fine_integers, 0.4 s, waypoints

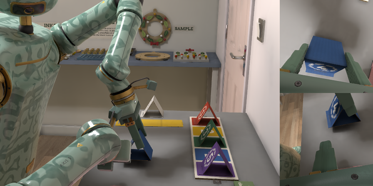R 423 -85 761, -2 82 -57, 100 2 -1, 0. L 485 30 766, 37 0 -93, 0 -100 0, 69. Base. Camera 583 -962 1200, -10 95 -29, 99 10 0
42286,-8526,76134,-16261,-16501,-8420,0,48532,3010,76613,-30843,-45,-5845,6879,0,0,0

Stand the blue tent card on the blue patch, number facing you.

42316,-8509,76084,-16265,-16498,-8407,6,62515,7525,76970,-30848,-165,-5806,6584,-2,-15,-1
